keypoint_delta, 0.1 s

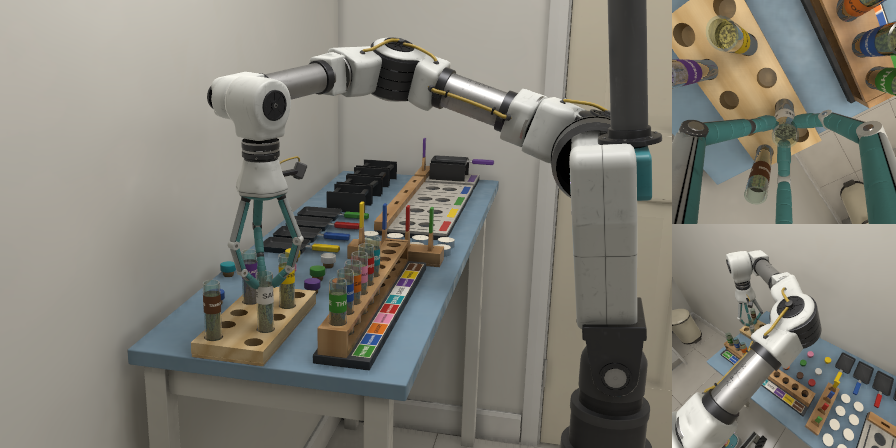R -118 503 1353, 0 100 0, 24 0 -97, 22, tips 0 -16 198, 16 9 199, -16 9 199. Base. Camera 1467, 0 29 96, 100 0 0

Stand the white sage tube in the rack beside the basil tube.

R503456502503501486495501515t500514496i482488492m518488492 B500500500
